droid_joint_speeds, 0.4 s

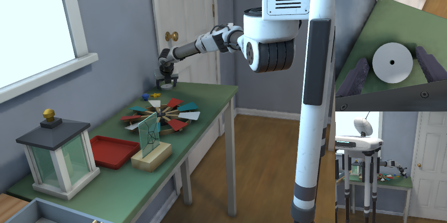R joints 59 87 -114 48 -108 45 59, 862 -503 16, 36 -48 -80, -80 -60 0, 76. Torso joints 658. Base. Camera 62 858 565, 47 -79 -40, -88 -47 -11

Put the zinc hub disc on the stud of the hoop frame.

[-0.01, -0.01, 0.01, -0.03, 0.03, 0.01, -0.04, 0.72, 0.000, 0.000, 0.000, 0.000]
